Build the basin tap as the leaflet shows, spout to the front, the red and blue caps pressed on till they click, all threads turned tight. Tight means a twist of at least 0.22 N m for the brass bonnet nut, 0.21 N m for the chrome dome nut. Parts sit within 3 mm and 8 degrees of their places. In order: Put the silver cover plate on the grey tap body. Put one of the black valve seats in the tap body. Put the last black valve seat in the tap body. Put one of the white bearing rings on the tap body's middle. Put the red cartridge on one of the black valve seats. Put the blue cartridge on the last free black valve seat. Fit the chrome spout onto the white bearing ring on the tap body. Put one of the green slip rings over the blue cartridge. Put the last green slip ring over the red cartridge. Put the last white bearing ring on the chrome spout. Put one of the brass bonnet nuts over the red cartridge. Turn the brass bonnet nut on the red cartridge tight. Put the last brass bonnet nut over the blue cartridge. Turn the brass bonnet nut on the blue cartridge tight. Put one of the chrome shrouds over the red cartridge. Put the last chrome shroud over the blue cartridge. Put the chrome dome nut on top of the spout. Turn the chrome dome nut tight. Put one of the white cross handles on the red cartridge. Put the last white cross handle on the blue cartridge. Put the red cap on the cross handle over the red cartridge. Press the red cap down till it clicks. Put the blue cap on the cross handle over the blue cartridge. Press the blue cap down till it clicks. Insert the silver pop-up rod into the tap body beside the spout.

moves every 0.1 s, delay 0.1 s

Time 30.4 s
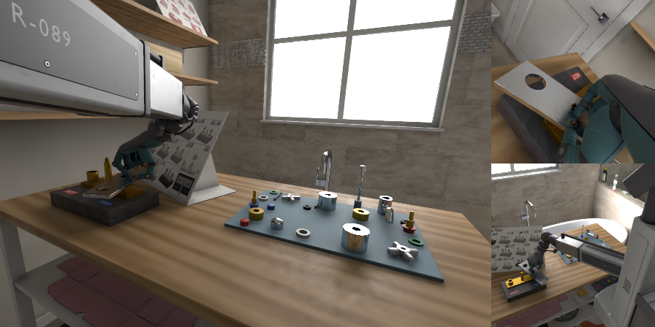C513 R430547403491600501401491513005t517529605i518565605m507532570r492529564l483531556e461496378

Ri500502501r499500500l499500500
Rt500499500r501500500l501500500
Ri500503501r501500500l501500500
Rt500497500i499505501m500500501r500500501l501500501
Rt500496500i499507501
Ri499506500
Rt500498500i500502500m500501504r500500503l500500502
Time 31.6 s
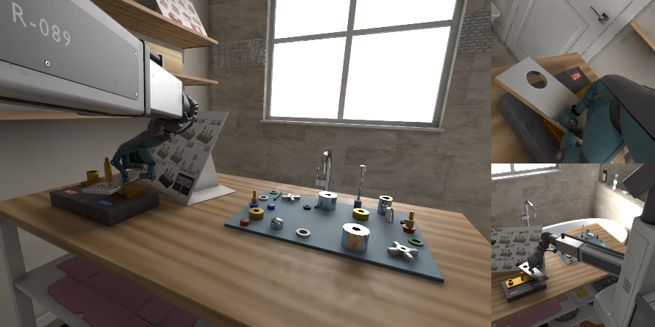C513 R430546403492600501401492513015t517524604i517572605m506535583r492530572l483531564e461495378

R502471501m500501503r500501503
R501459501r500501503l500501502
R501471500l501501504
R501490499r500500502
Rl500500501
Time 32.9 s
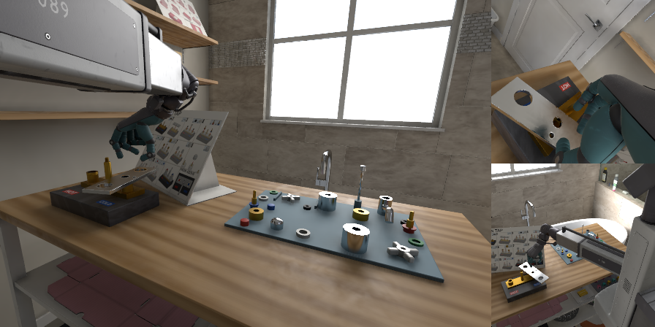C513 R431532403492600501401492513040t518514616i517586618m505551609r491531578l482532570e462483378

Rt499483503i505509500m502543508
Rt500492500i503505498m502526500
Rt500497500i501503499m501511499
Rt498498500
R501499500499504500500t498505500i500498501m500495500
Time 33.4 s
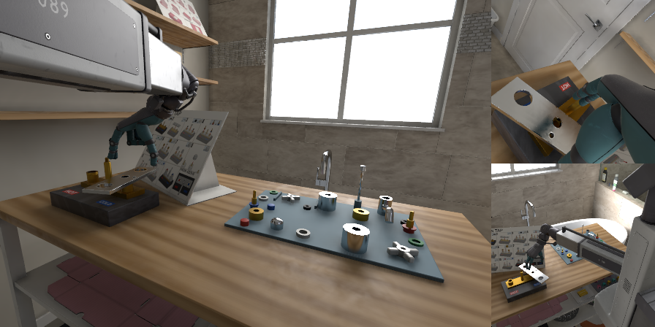C513 R431532403492600501401492513093t516490622i524603619m506605623r491531578l482532570e462483378

R501499500499511500500t499509500i500494502m500494500
R501500499500517500500t500510499i500492502m500495500
R500500499500519500500t500504500i500496501m500495500
R500499499500519500500t500502500i500498501m500495500
R500499499500519500500i500498501
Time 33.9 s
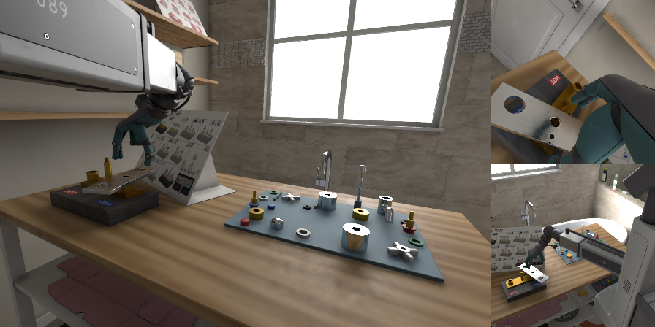C513 R430532403493600502409492541081t515500622i523596621m506596623r491531578l482532570e460483369

R500500499500519500500
R500500499500519500500
R500499499500519500500
R500499499499518499500
R500500500499518499500
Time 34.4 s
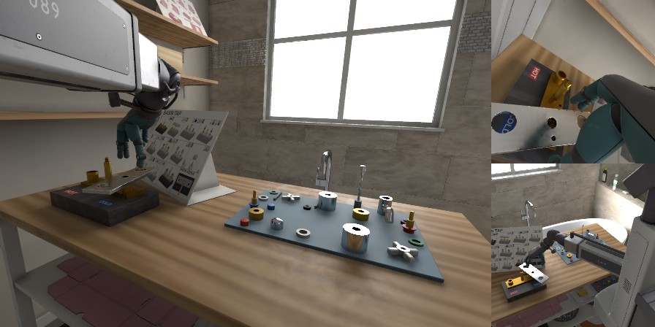C513 R430532403494600503429494570079t515501622i523594622m506595623r491531578l482532570e455483359

R500500500500519500500
R500500499500519500500
R501499499500519500500
R500499499500518500500
R500500499500518499500
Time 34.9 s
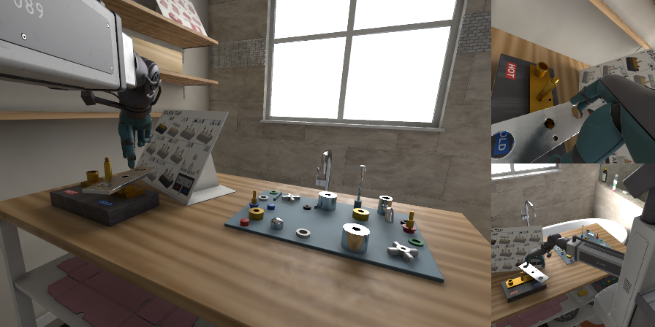C513 R429532402496600504459495591078t515501622i523594622m506594623r491531578l482532570e448483351

R500500500499519499500
R500500500499519500500
R499500499500519500500
R500500499499519500500
R500500500499519500500
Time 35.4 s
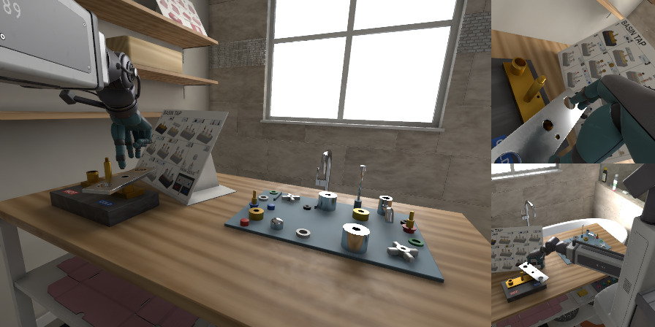C513 R429532402498600503494496600078t515501622i523594622m506594623r491531578l482532570e439482348

R500500500499519500500
R500500499499519500500
R500500499499518500500
R500500500500518500500
R500500500500519500500
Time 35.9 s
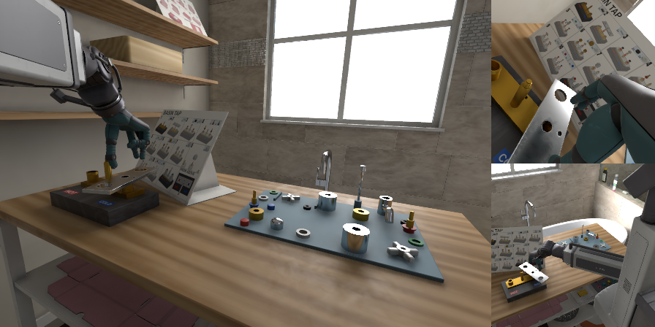C513 R428532402500600503529497596078t515501622i523594622m506594623r491531578l482532570e430482348

R500501500499519500500
R500501500499519501500
R501500500499519500500
R500500500499519500500
R500500500499519500500
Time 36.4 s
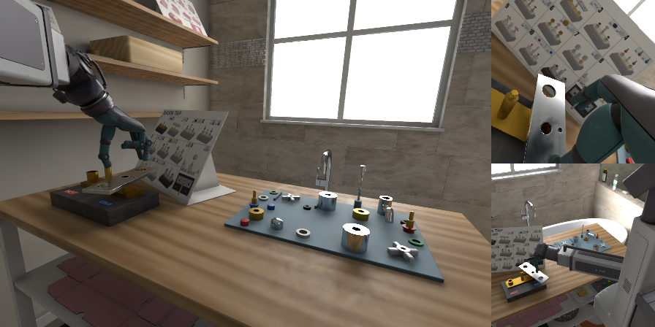C513 R427532401500600502561499579078t515501622i523594622m506594623r491531578l482532570e421482352

R500500500499518500500
R500500500499518501500
R501501500499519501500
R501501500499519500500
R500500500499519500500
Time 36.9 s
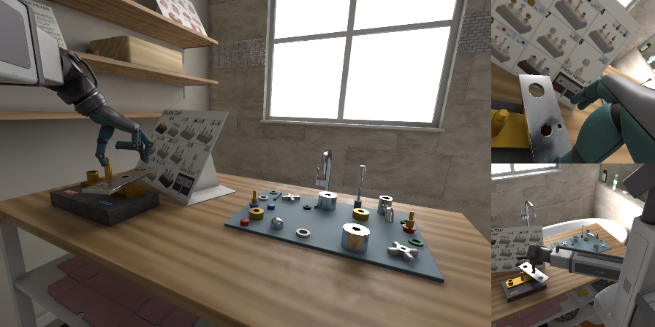C513 R427533401500600501585500552078t515501622i523594622m506594623r491531578l482532570e414482359

R500500500499518500500
R501500500499518501500
R501500500499519501500
R501500500499519500500
R500501500499519500500
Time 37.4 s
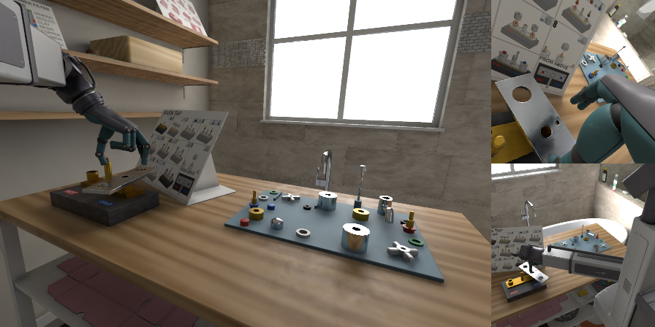C513 R427533401499600500597501523078t515501622i523594622m506594623r491531578l482532570e410482366

R500501500499519501500
R501503500499517501500
R501507500499515500500
R501508500499510500500
R501504500500504500500
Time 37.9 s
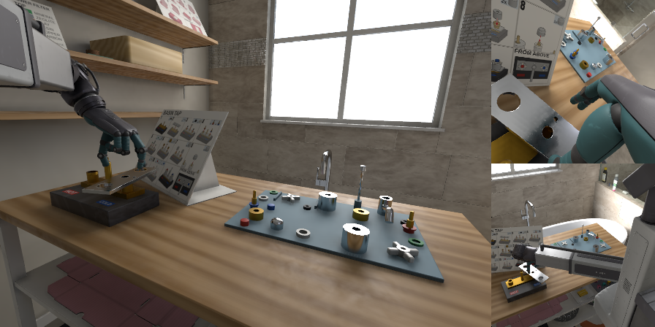C513 R426535400499600499600501491078t515501622i523594622m506594623r491531578l482532570e408483375

hold
hold
hold
R499509502500502501500
R497517503500503501500
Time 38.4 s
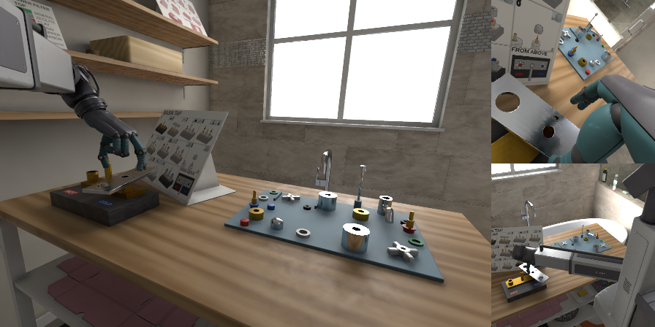C513 R426537400499600500599501488078t515501622i523594622m506594623r491531578l482532570e407485376

R499518502
R500514500
R501510500
R501507500
hold
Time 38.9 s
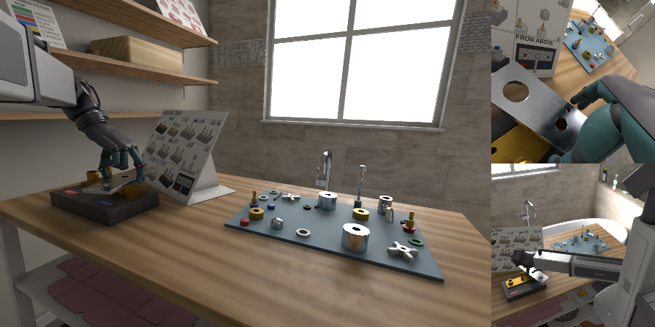C513 R425544401498600500599501487078t515501622i523594622m506594623r491531578l482532570e407490377

hold
Rt500501500i500498500m500498500
Rt500504500i500495501m500494500
Rt500508500i500492501m500491500
Rt500510500i500491501m500495500
Rt500506500i500498500m500495500
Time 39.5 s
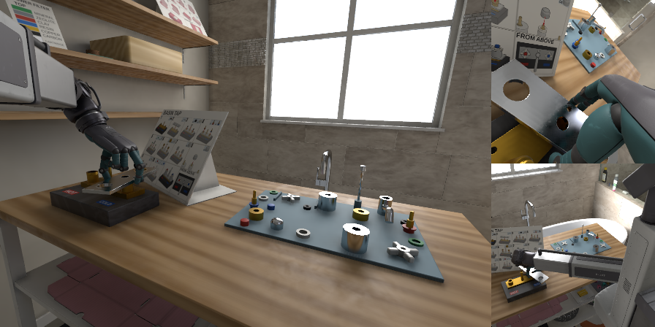C513 R425544401498600500599502487066t515506622i523588623m506587623r491531578l482532570e407491377

Rt500498500m500499500
Rt500509500i500494501m500494500r500500497l501500499
Rt501521498i499488501m500488499r500499496l501499496
Rt502530495i499484500m500485498r500499496
R502496501r500499496l502499496
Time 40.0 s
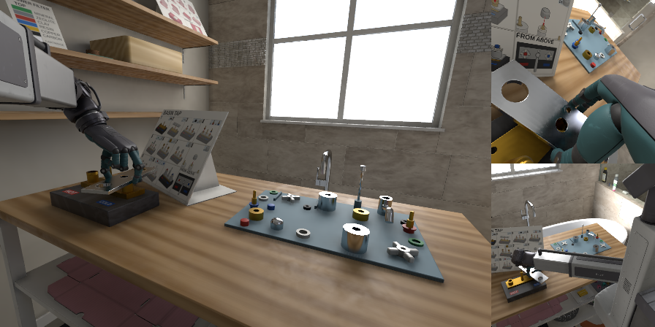C513 R425544401498600500599502487061t515509622i523585623m506584623r492531575l482531567e407491377

R502492501t502531494i499484499m499484497r500499496l502500496
R501488500500498500500r500499496l501500496
R501486500500494500500i499484499r500499496l501499496
R501484501500488500500r500499496l500499496
R501484501500484500500r500499496
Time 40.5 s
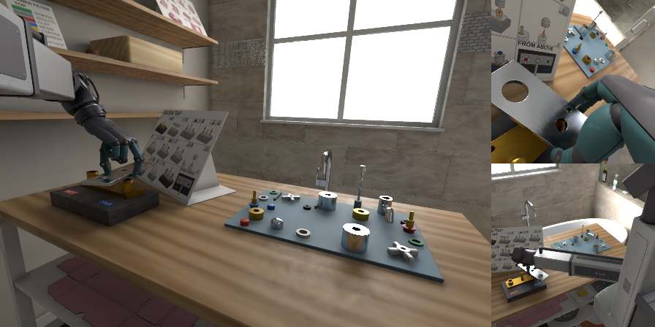C513 R425538401498600499600502496060t516509623i524584623m506584623r492529570l484530560e407486375

R501484500500482500500r500499496l500500498
R501485500501482500500m500484497r500500496l500501498
R501486501501482500500
R500487502500482500500
R498488504500482500500r500500497
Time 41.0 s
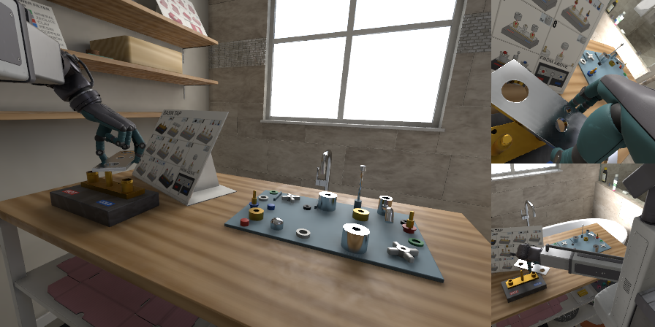C513 R424530401499600499595502530060t515509623i524584623m506584623r492529566l483531557e409479366

R496490505501482500500
R494492507501482500500
R492495508501482501500
R490497510501482501500
R490498510501482500500
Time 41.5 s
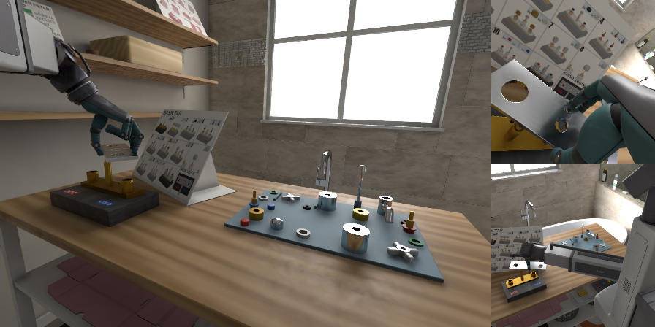C513 R420527405499600499579501561060t515509623i524584623m506584623r492528564l483531556e410477362

R490498510501482500500
R490498510500481501500
R490498510500482501500
R491498509501483500500
R493503508501486500500
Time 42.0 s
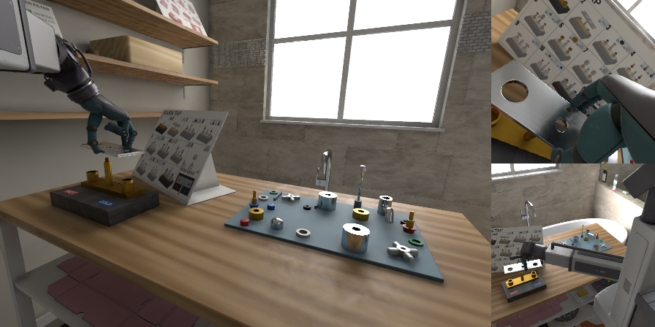C513 R414526411499600499554501584060t515509623i524584623m506584623r492528564l483531556e412476362

R495507506500490501500
R497505504500494501500
hold
R501500500
hold
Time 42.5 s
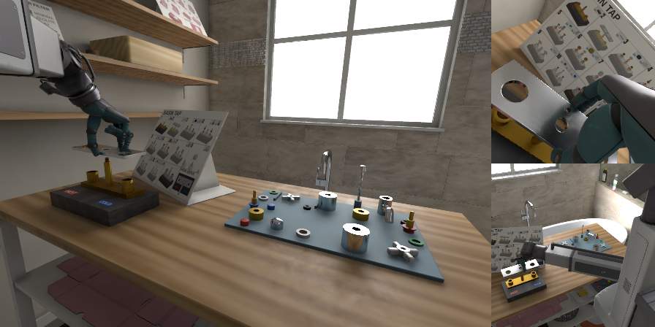C513 R412528412499600499545501589060t515509623i524584623m506584623r492528564l483531556e412478362

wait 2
R502502500
R502505500499500501500
R502507500498500501500
R502508500498500501500
R501510500
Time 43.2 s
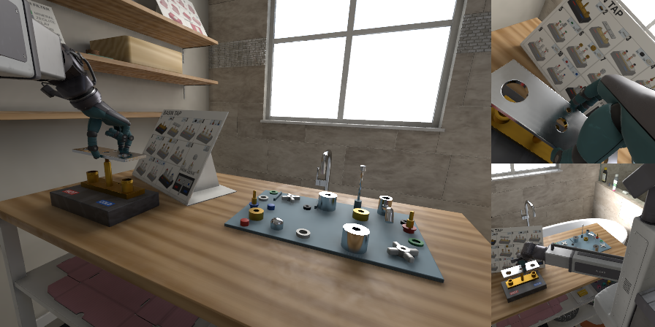C513 R412530412498600498545503589060t515509623i524584623m506584623r492528564l483531556e413479363

R501511500
R501511500
R501511500
R501512500
R501512500
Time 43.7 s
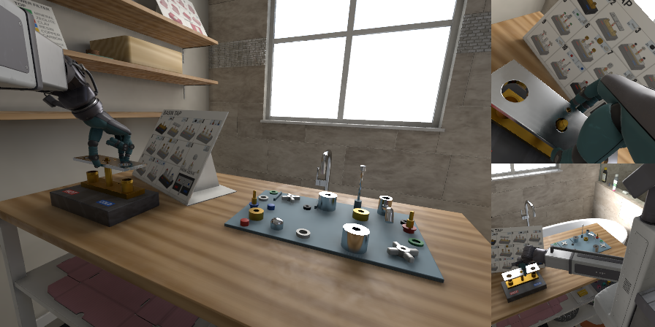C513 R412536412498600497545504589060t515509623i524584623m506584623r492528564l483531556e413484363

R501512500
R501510501
R501506500
hold
hold
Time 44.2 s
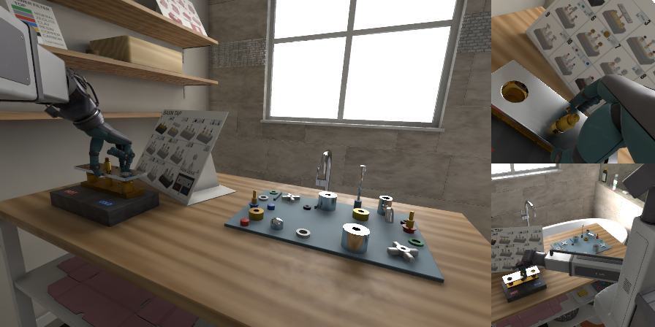C513 R412542412498600497545504589060t515509623i524584623m506584623r492528564l483531556e413489363

hold
R501504500
R501508501499500500500
R501510501
R501510500
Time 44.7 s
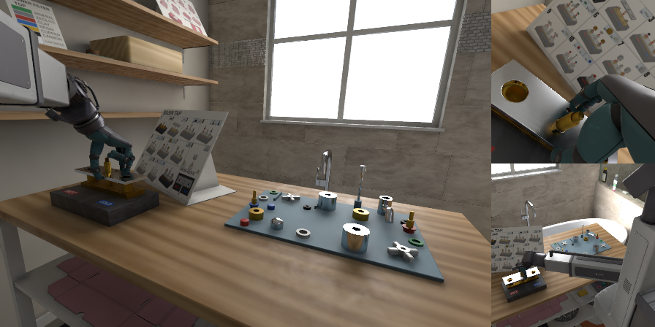C513 R412545412498600496545504589060t515509623i524584623m506584623r492528564l483531556e413491363

R501510500t502529494
R501510500
R501510500
R501509500
R501506500
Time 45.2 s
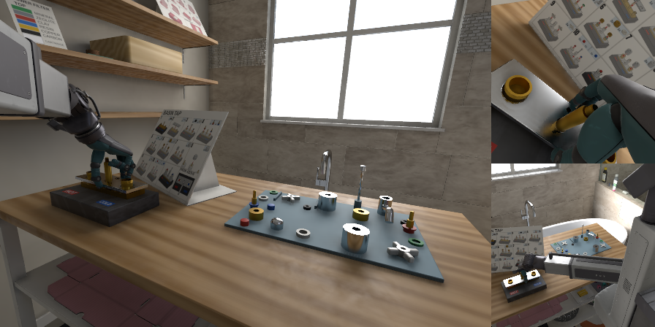C513 R412551412498600496545504589060t515509622i524584623m506584623r492528564l483531556e413495364

hold
Rt502528494i499485499m500485497
hold
Rt502521497i499489500m500489498
Rt500507500i500496501m500496500r500500499
R501499501t500499500i500500501m499500500r500499500
Ri500500499r499500500
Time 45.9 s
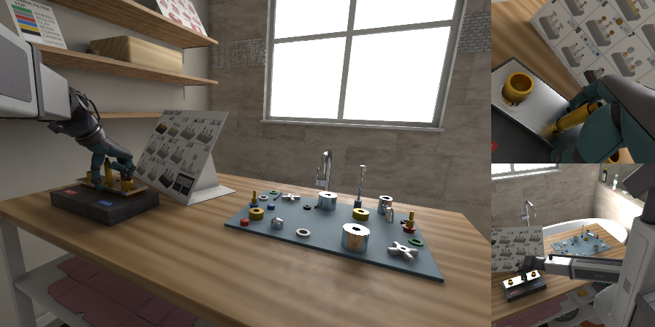C513 R412552412498600496545504589062t515508623i524586623m507585623r492528564l483531556e412497364

Rt500499500m500501500r500500499
Ri500501500
Rt500498500i500503500m501503500
Rt500495500i500507499m500506500r500500503l500499504
Rt500494500i500507499m500507500r499501506l499500505
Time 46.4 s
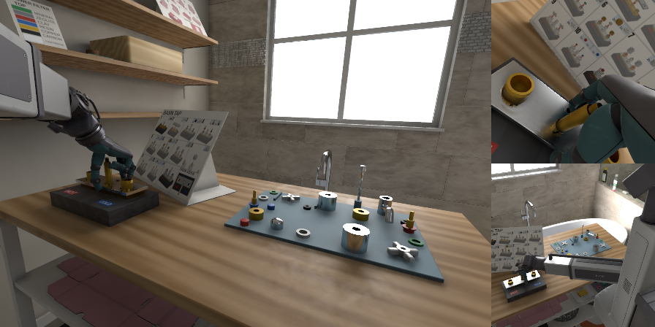C513 R412552412498600496545504589068t515505623i524588623m507588623r492528565l483531557e412497364

Rt500496499i500504499l500500509
Rr499502508l500501505
Rl500500506
Rr500502504l500500505
R502499500r500501503l500501502
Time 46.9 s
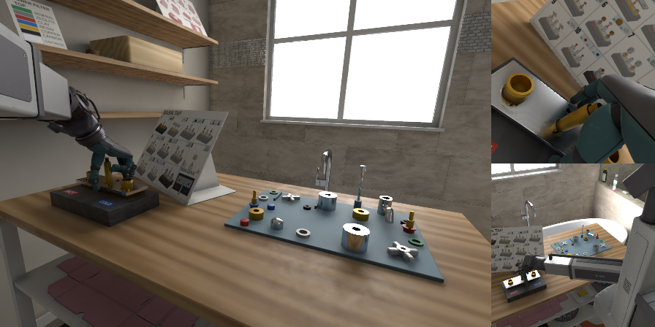C513 R412552412498600496545504589078t515501622i524594622m506594623r491530575l482531565e413497364

Rt500501500l500501502
R501498500l500501502
R501495500l500501503
R502484500
R502473501
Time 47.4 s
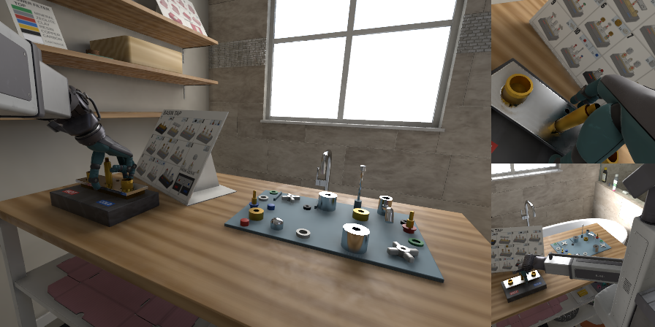C513 R412551412498600496545504589077t515501622i524594622m506594623r491531578l482532569e413496364

R502467501
R502467500
R502467500
R502470501
R501481501
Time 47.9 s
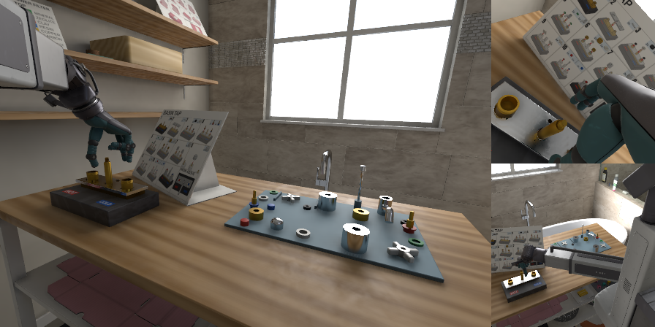C513 R412532412498600496545504589077t515502622i524594622m506594623r491531579l482532570e413479364

hold
hold
hold
R502500500
hold
hold
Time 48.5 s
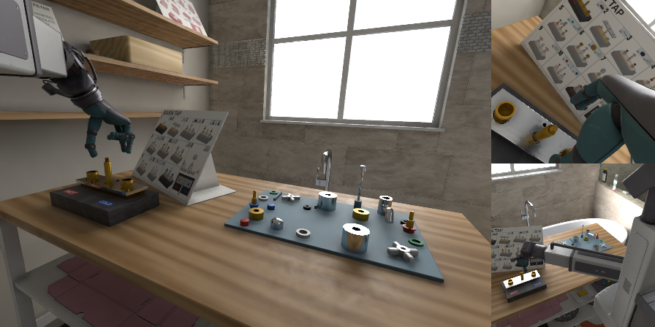C513 R412529412498600496545504589077t515502622i524594622m506594623r491531579l482532570e413478364

R502501500
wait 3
Rt500499500m500499500
Rt500497500i498503499m499487499
Rt500493500i495506498m498465490
Rt500491500i493508497m499454477
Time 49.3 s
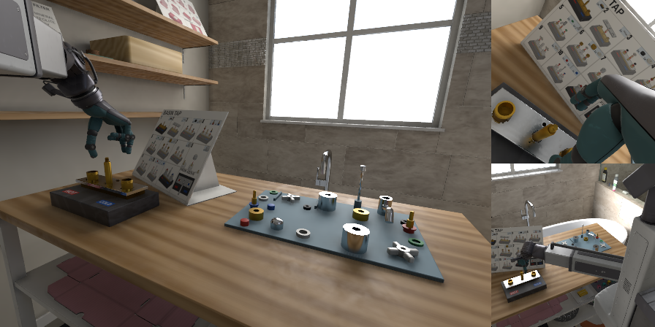C513 R412529412498600496545504589076t515500622i522596621m506585623r491531579l482532570e413478364

Rt500492500i494507498m501460468
Rm502478475
hold
Rm500497494
hold
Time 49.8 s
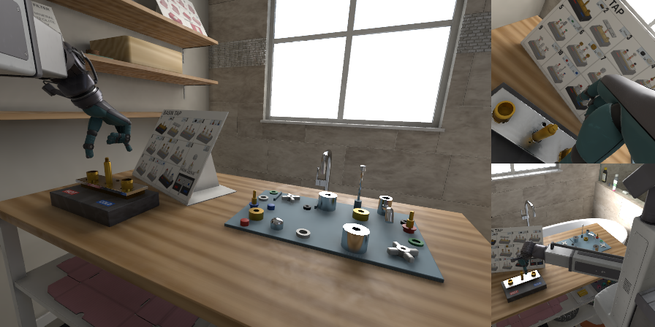C513 R412529412498600496545504589065t515491622i516604618m506538589r491531579l482532570e413478364

R510499500500504500500t500504500i500497501
R525498500500512500500t501508500i500494502
R536497500501517501500t501510500i500491503
R540497500501518501500t500510499i499490502
R540498499501518501500t500510495i500490498
